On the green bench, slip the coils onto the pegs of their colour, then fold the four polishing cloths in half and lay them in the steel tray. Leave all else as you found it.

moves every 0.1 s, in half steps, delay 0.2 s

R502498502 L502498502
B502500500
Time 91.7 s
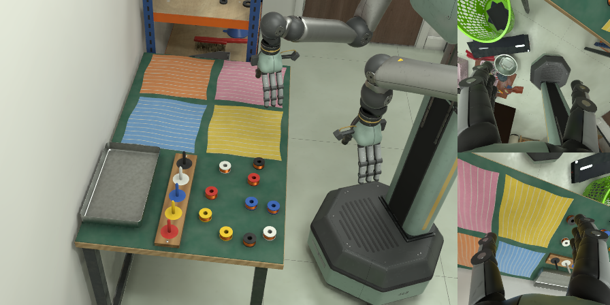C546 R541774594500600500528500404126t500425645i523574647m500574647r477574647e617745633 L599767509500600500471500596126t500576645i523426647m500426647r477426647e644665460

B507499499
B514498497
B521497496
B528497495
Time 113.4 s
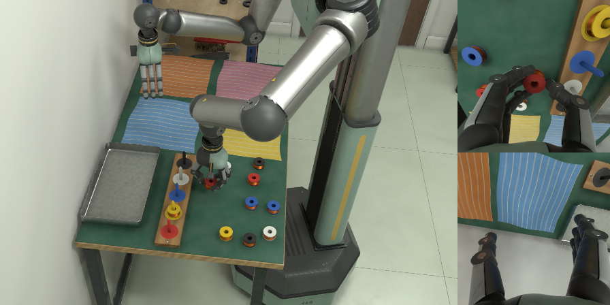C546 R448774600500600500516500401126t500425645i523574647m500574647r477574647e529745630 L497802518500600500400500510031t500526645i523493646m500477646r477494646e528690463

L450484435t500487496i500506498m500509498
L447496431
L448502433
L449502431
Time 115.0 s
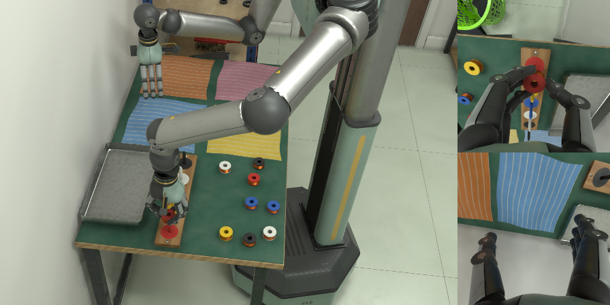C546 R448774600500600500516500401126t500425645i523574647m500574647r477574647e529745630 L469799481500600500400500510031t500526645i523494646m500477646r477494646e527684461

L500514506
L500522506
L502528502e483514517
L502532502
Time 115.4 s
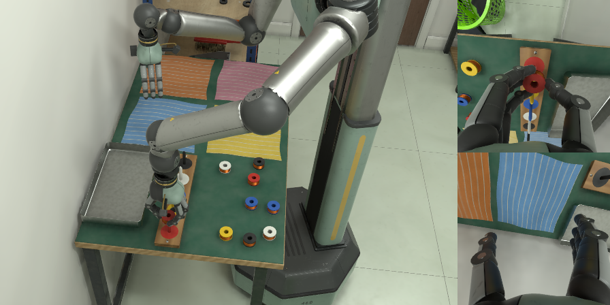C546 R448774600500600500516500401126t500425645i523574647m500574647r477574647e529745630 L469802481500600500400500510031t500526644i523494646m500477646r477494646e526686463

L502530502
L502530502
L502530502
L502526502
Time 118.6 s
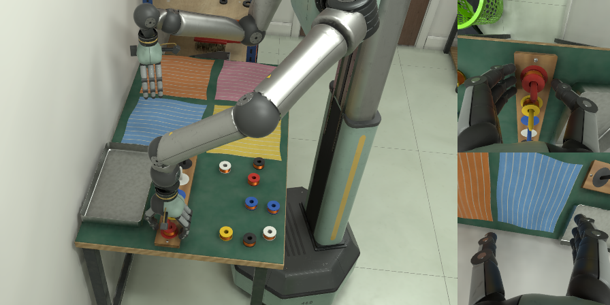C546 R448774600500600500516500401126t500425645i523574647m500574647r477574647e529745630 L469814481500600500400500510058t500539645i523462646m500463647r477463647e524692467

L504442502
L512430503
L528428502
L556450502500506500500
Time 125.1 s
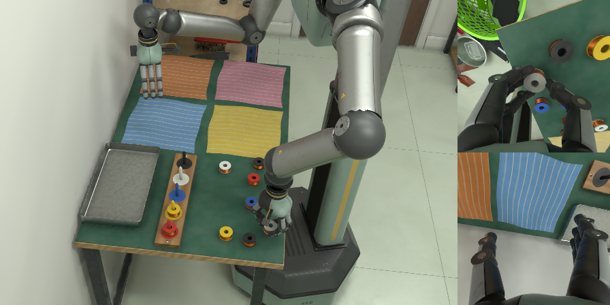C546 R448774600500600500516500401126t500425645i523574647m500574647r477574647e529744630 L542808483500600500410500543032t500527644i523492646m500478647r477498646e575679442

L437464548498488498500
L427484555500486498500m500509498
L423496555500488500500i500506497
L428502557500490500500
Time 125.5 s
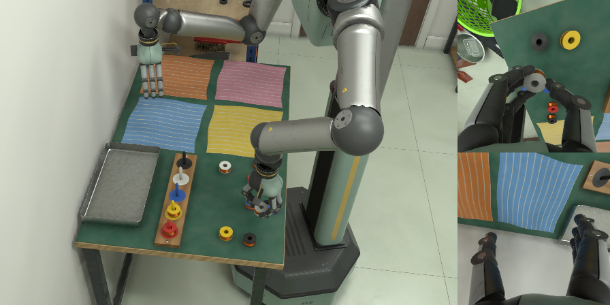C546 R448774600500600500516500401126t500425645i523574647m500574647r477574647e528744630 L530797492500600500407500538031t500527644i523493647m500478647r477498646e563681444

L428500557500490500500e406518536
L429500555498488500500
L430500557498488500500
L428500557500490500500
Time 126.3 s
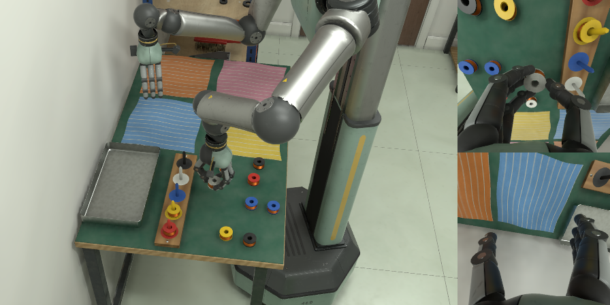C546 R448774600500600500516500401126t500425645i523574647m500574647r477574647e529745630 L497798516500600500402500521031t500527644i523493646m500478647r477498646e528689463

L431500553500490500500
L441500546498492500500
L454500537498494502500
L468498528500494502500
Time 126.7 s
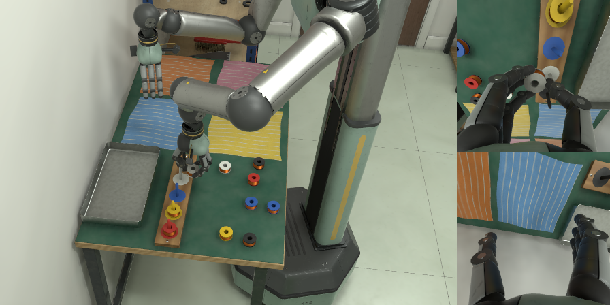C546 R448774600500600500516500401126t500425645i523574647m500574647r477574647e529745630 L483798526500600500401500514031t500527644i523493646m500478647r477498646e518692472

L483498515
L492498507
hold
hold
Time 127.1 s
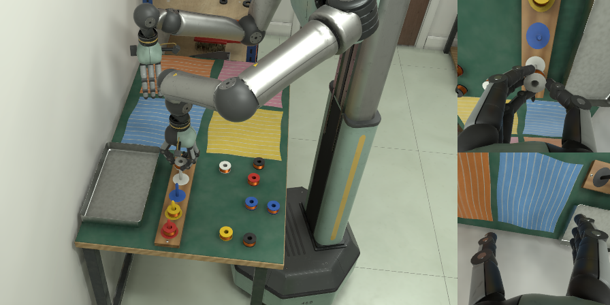C546 R448774600500600500516500401126t500425645i523574647m500574647r477574647e529745630 L474799532500600499400500510031t500527644i523493646m500478647r477498646e513693480

L502498502
hold
L502506502
L502514500
L502524500t500488497i500505498m500510497r500503499
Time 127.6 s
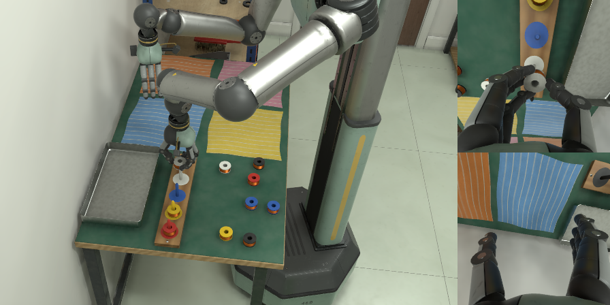C546 R448774600500600500516500401126t500425645i523574647m500574647r477574647e529745630 L474799532500600500401500510031t500527644i523493646m500478647r477498646e513693480

L502528500
L502530502
L502532502
L502532500
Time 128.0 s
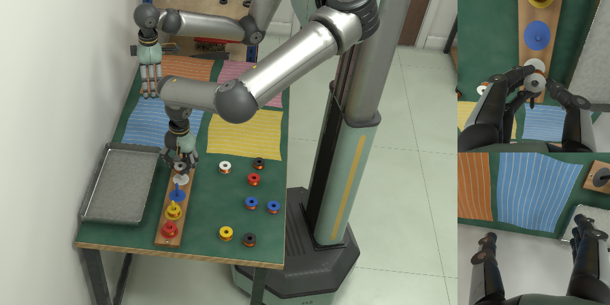C546 R448774600500600500516500401126t500425645i523574647m500574647r477574647e529745630 L474806532500600500401500510031t500527645i523493646m500478647r477498646e513696482

L502530502
L502526502
L502518502
L502508500
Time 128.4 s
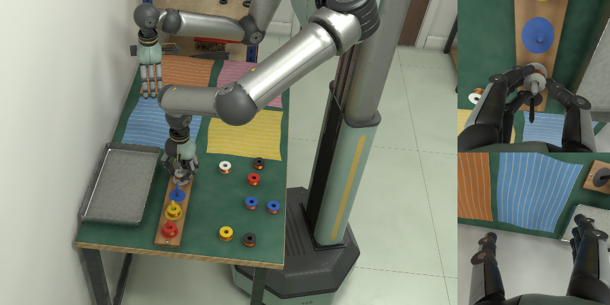C546 R448774600500600500516500401126t500425645i523574647m500574647r477574647e529745630 L474813532500600499401500510031t500527645i523493646m500478647r477498646e513700485

hold
hold
hold
hold
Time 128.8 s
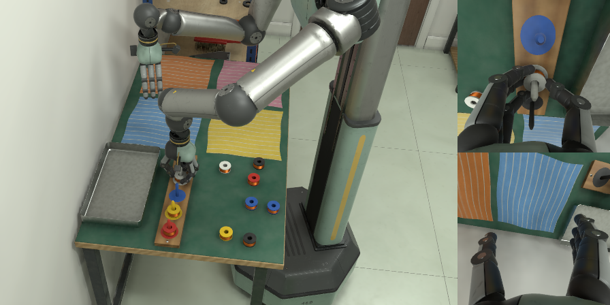C546 R448774600500600500516500401126t500425645i523574647m500574647r477574647e529745630 L474814532500600500401500510031t500527645i523493646m500478647r477498646e513701485

L502500502t500494498i500502499m500505498r500502499
Lt500501500i500501500m500501500r500501500
Li500499500m500499500r500499500
hold
Lt500501500i500498500m500499500r500498500
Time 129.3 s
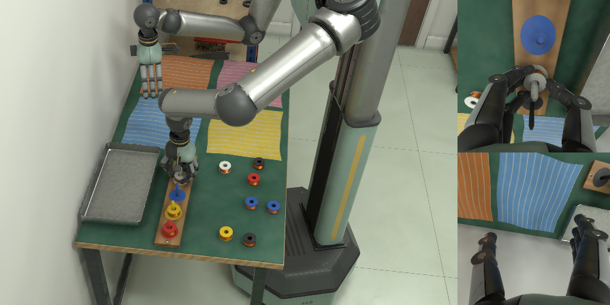C546 R448774600500600500516500401126t500425645i523574647m500574647r477574647e529745630 L474814532500600499401500510033t500529645i523492646m500478647r477498646e513701485

Lm500499500r500497500
Lt500505500i500494500m500495500r500493500
Lt500508500i500485500m500491500r500484501
Lt500511500i500481499m500490500r500478500
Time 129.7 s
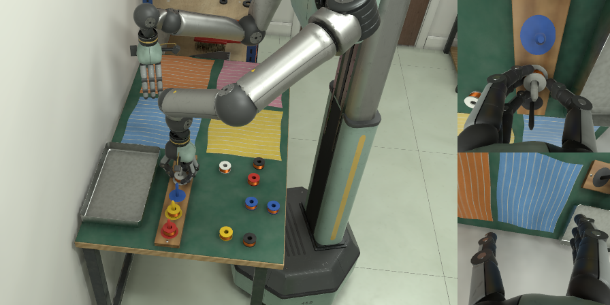C546 R448774600500600500516500401126t500425645i523574647m500574647r477574647e529745630 L474814532500600500401500510036t500530645i523491646m500476647r477497646e513701485

Lt500512500i500475499m500489499r500475499
Lt500510500i500482500m500491500r500479500
Li500490501m500495500r500486501
Lt500502500m500499500
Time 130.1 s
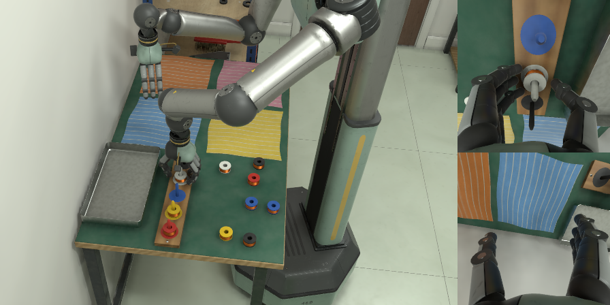C546 R448774600500600500516500401126t500425645i523574647m500574647r477574647e529745630 L474814532500600500401500510061t500542645i523466646m500463647r477470646e513701485

Lm500502500
Lt500498500r500499500
Lt500497500m500501500
Lt500497500
Lt500497500
Lt500497500
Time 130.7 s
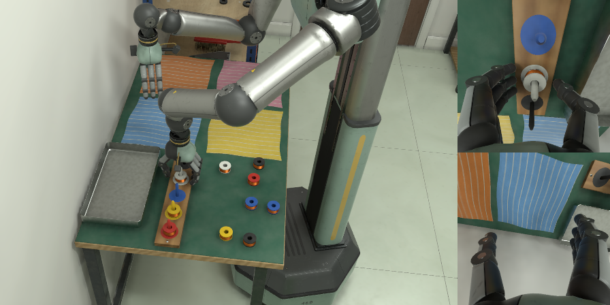C546 R448774600500600500516500401126t500425645i523574647m500574647r477574647e529745630 L474814532500600500401500510061t500541645i523463647m500463647r477463647e513701485

Lt500497500
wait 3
L502486500e494488498
L502472500
L502454500
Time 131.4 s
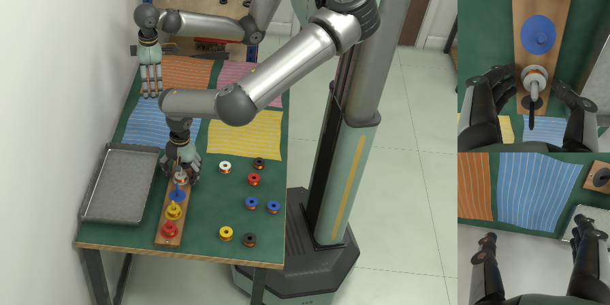C546 R448774600500600500516500401126t500425645i523574647m500574647r477574647e529745630 L474813532500600500401500510058t500539645i523463647m500463647r477463647e513700485

L504440500
L516428497500498500500
L531428490500496500500
L555454482500490500500
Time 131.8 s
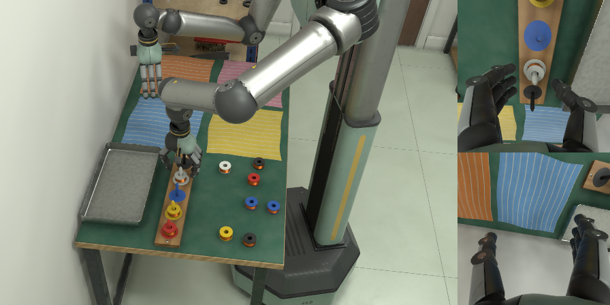C546 R448774600500600500516500401126t500425645i523574647m500574647r477574647e529745630 L475803532500600500400500510058t500539645i523463647m500463647r477463647e513696482

L579484475500482498500
L590500470500478498500
L590504470500480500500
L590506470500482500500
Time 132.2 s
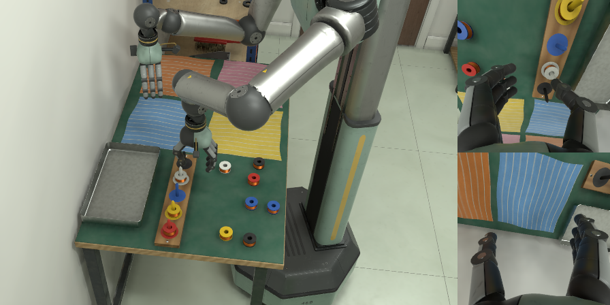C546 R448774600500600500516500401126t500425645i523574647m500574647r477574647e529745630 L488795527500600500400500500058t500539645i523463647m500463647r477463647e519691471

L592506470500482498500e555500456
L590506472500482498500e555496458
L590506472500480500500e562498460
L590506472500482500500e566498462
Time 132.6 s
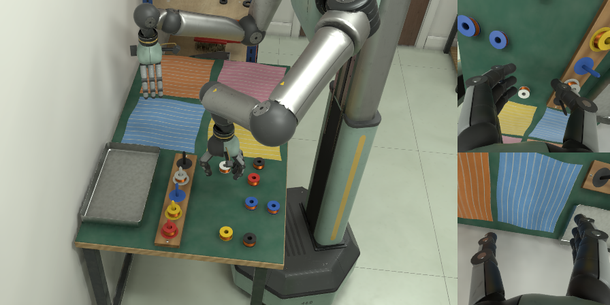C546 R448774600500600500516500401126t500425645i523574647m500574647r477574647e529744630 L511797519500600500401500483058t500539645i523463647m500463647r477463647e535692459

L592506472502482500500e574494461
L590506470500480500500
L588508470500480500500
L581516475500482500500
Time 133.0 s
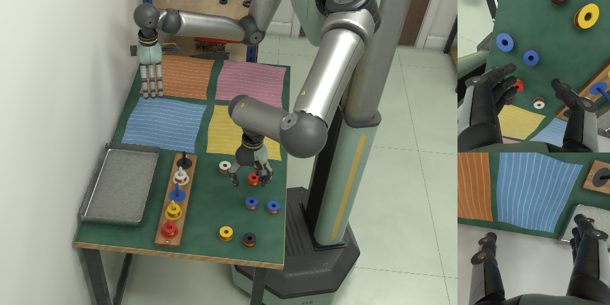C546 R448774600500600500516500401126t500425645i523574647m500574647r477574647e529745630 L531799512500600500405500469058t500539645i523463647m500463647r477463647e551691450

L567530480500484500500
L543544489
L526554494
L512556497500500500500
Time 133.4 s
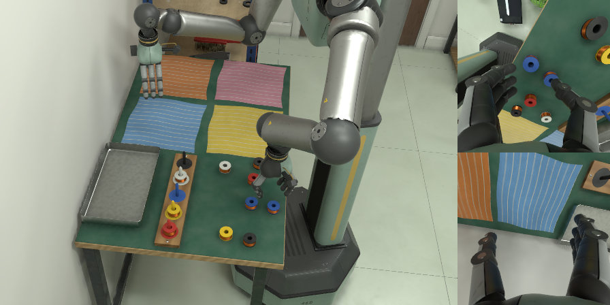C546 R448774600500600500516500401126t500425645i523574647m500574647r477574647e529745630 L544804508500600500409500459058t500539645i523463647m500463647r477463647e562690446

L504550502
L502538504
L502524502
L502512502
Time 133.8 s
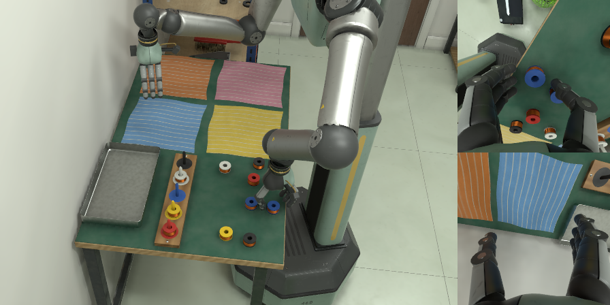C546 R448774600500600500516500401126t500425645i523574647m500574647r477574647e528745630 L546817507500600500409500459058t500539645i523463647m500463647r477463647e563696449

L502502502
hold
hold
Lt500498500i500502500m500502500r500502500
Lt500495500i500505500m500505500r500505500
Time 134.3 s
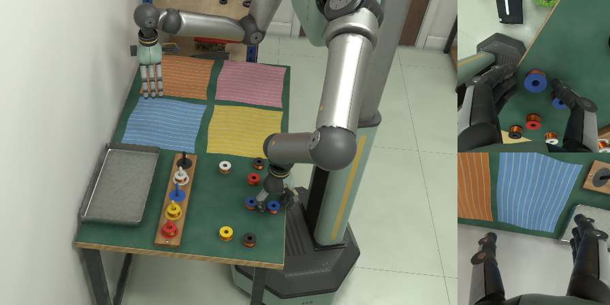C546 R448774600500600500516500401126t500425645i523574647m500574647r477574647e528745630 L546818507500600500409500459058t500539645i523463647m500463647r477463647e562697449

Li500505500
Lt500495500i500505500m500505500r500505500
Lt500495500i500505500m500505500r500505500
Lt500495500i500505500m500505500r500505500
Lt500495500i500505500m500505500r500505500
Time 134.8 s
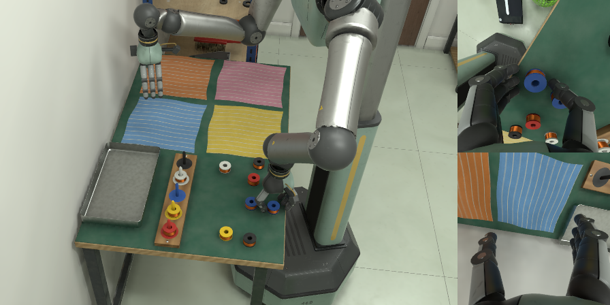C546 R448774600500600500516500401126t500425645i523574647m500574647r477574647e528745630 L546818507500600500409500459047t500534645i523469647m500469647r477469647e562697449

Lt500495500i500506500m500506500r500506500
Lt500495500i500506500m500506500r500506500
Lt500500499i500506500m500506500r500506500
Lt500501500i500506500m500506500r500506500
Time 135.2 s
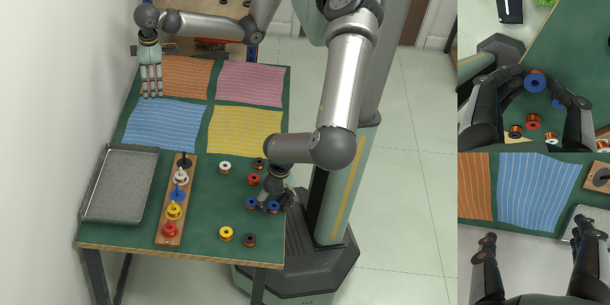C546 R448774600500600500516500401126t500425645i523574647m500574647r477574647e528745630 L546818507500600500409500459036t500529645i523475647m500475647r477476647e562697449

Li500506500m500501500r500506500
Li500506500r500506500
Li500506500m500499499r500506500
Li500506500r500506500
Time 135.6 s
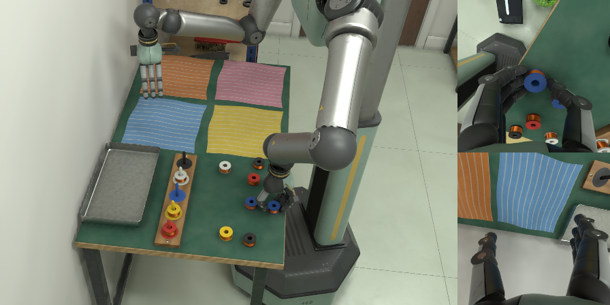C546 R448774600500600500516500401126t500425645i523574647m500574647r477574647e528745630 L546818507500600500409500459036t500530645i523481647m500477647r477482647e562697449

Li500506500r500506500
Li500506500r500506500
Li500506500r500506500
Li500506500r500506500
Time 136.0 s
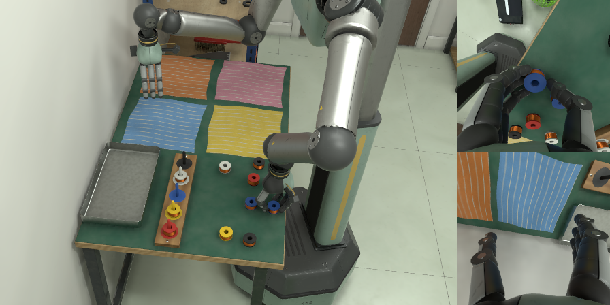C546 R448774600500600500516500401126t500425645i523574647m500574647r477574647e528745630 L546818507500600500409500459036t500530645i523489647m500476647r477489647e562697449

Lt500499500i500501499r500501499
Lt500494498i500502498m500502499r500502498
Lt500489498i500504498m500505499r500503498
Lt500487497i500506498m500506499r500506498
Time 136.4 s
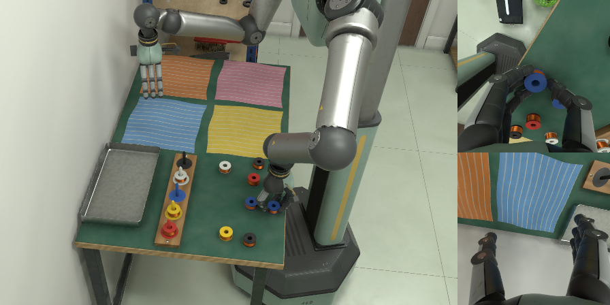C546 R448774600500600500516500401126t500425645i523574647m500574647r477574647e528745630 L546818507500600500409500459036t500530645i523491647m500476646r477492647e562697449

Lt500489497i500506497r500505498
Lt500489497i500508497m500508498r500505498
Li500509497m500509498
Lt500489497
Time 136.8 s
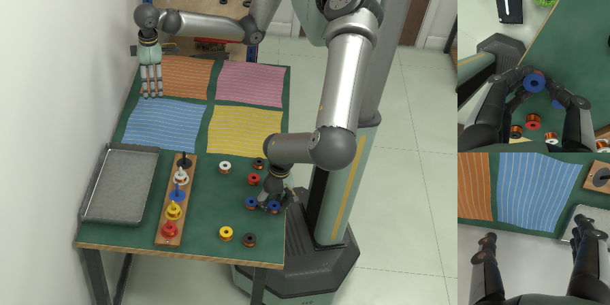C546 R448774600500600500516500401126t500425645i523574647m500574647r477574647e528745630 L546818507500600500409500459032t500527644i523492646m500477646r477495645e562697449

L502496502t500488497r500503499
L502488502e494492498
L500474502
L500456502
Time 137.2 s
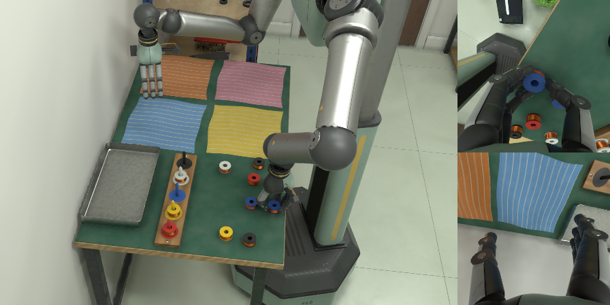C546 R448774600500600500516500401126t500425645i523574647m500574647r477574647e528745630 L547818507500600500409500459032t500527645i523493647m500477647r477496645e562696449

L498440502
L482430503
L464426504500502500500
L444444508500510500500
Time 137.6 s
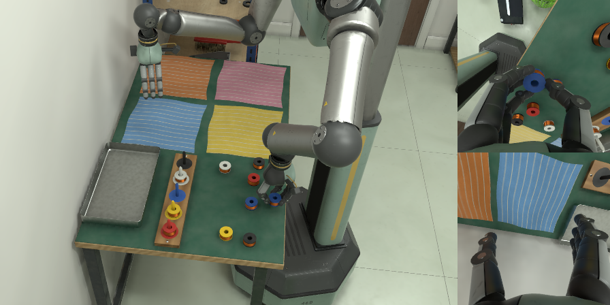C546 R448774600500600500516500401126t500425645i523574647m500574647r477574647e528745630 L546807507500600500409500459032t500527645i523492647m500477647r477496645e564692447

L427468511498520498500
L415486512498522498500e425502521
L409496512500520500500
L409500512500520500500
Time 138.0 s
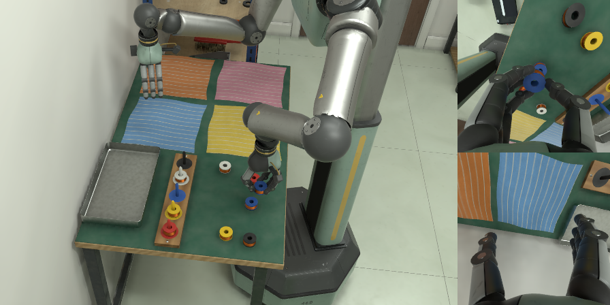C546 R448774600500600500516500401126t500425645i523574647m500574647r477574647e528745630 L529797509500600500405500470032t500527645i523493647m500477647r477496645e553689448

L411500512498520500500
L409500512498518502500i500508496r500502499
L409502512500518502500
L409502512500518500500
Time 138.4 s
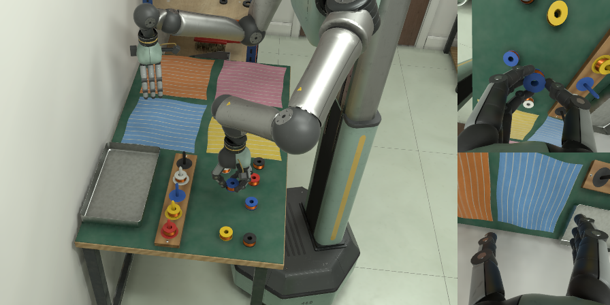C546 R448774600500600500516500401126t500425645i523574647m500574647r477574647e529745630 L509797511500600500401500484032t500527645i523493647m500477647r477496645e540690455

L409500512500520500500e438496540
L411500512500520500500
L413500512500518502500
L425498511500514502500
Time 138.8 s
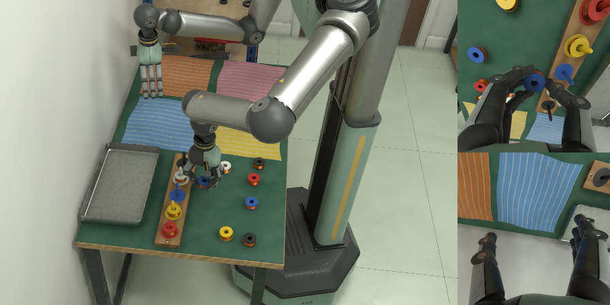C546 R448774600500600500516500401126t500425645i523574647m500574647r477574647e529745630 L488798513501600500400501499032t500527645i523493646m500477647r477496645e527690463

L442498508498512500500
L460498507498510500500m500509497r500501500
L476498506500506502500
L490498503
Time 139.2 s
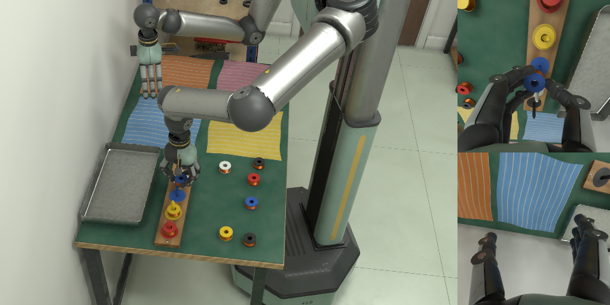C546 R448774600500600500516500401126t500425645i523574647m500574647r477574647e529745630 L474798515501600500400501509032t500527645i523493646m500477647r477496646e519690470

L498498500
hold
hold
L502506502
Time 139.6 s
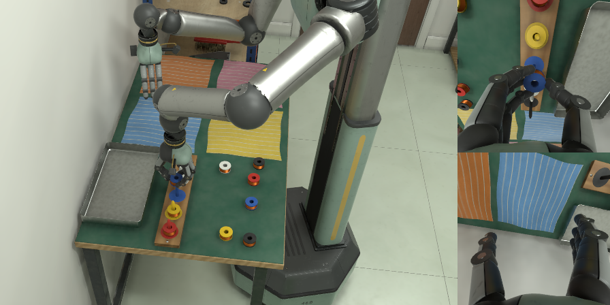C546 R448774600500600500516500401126t500425645i523574647m500574647r477574647e529745630 L473798515500600500400500510032t500527645i523493646m500477646r477495646e519690471

L502514502
L502522502
L502530502
L502532502
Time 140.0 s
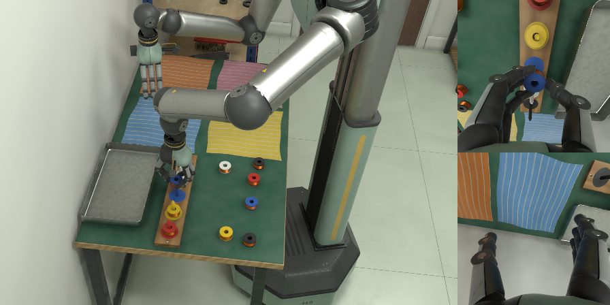C546 R448774600500600500516500401126t500425645i523574647m500574647r477574647e529745630 L472802515500600500400500510031t500527645i523493646m500477646r477495646e519692472

L502532502
L502530502
L502530502
L502526502
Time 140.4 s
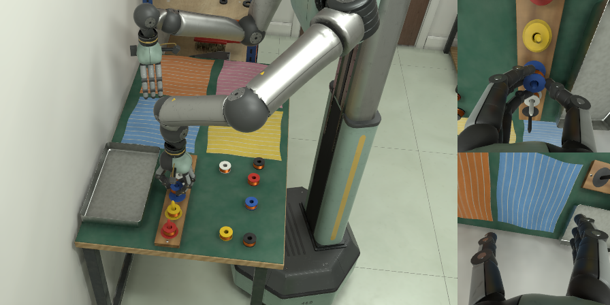C546 R448774600500600500516500401126t500425645i523574647m500574647r477574647e529745630 L473809515500600500400500510031t500526645i523493646m500477646r477495646e518696475

L502520502
L502510502
hold
hold
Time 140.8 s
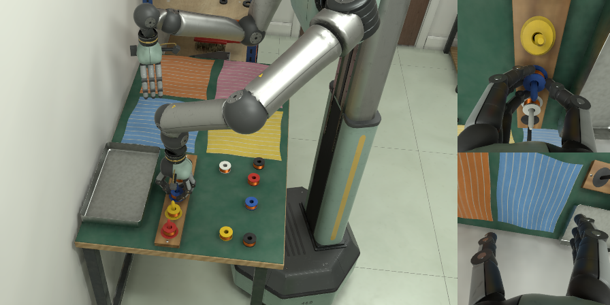C546 R448774600500600500516500401126t500425645i523574647m500574647r477574647e529745630 L472814515500600500400500510031t500526645i523493646m500477646r477495646e518698476

Lt500494499i500503499m500505499r500501500
Lt500499500i500500501m500500501r500500501
Lt500501500i500499500m500499500r500499500
hold
Lt500501499i500499499m500499499r500498499
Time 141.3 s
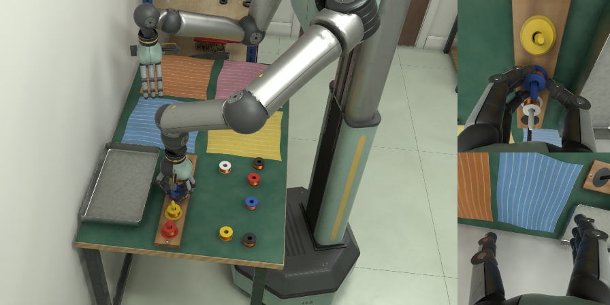C546 R448774600500600500516500401126t500425645i523574647m500574647r477574647e529745630 L472814515500600500400500510034t500528645i523492647m500476647r477495646e518698476

Lt500501500i500498500m500499500r500497500
Lt500505500i500494500m500495500r500493501
Lt500508500i500485500m500492500r500484501
Lt500511500i500481499m500489500r500477500
Lt500512500i500474499m500488500r500474499
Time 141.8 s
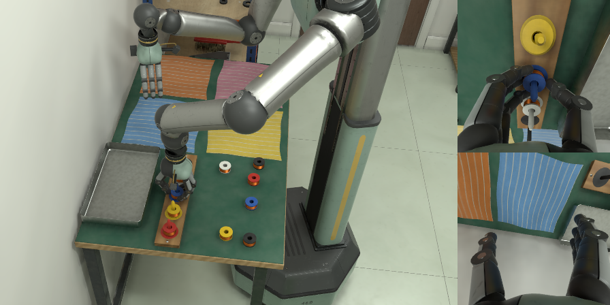C546 R448774600500600500516500401126t500425645i523574647m500574647r477574647e529745630 L473814515500600500400500510042t500532645i523486646m500472646r477488646e518698476

Lt500510500i500482500m500491500r500480500
Lt500506500i500490501m500495500r500490501
Lt500502500m500499500
Lt500499500m500501500
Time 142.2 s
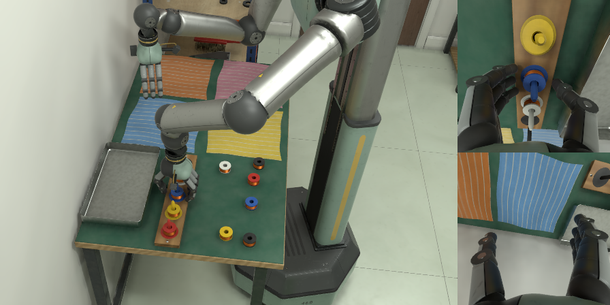C546 R448774600500600500516500401126t500425645i523574647m500574647r477574647e529745630 L473814515500600500400500510064t500543645i523463646m500461646r477463646e518698476

Lt500498500m500502500
Lt500497500m500502500
Lt500497500m500502500
Lt500497500
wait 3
L502486500t500499500
L502472500
L502454502
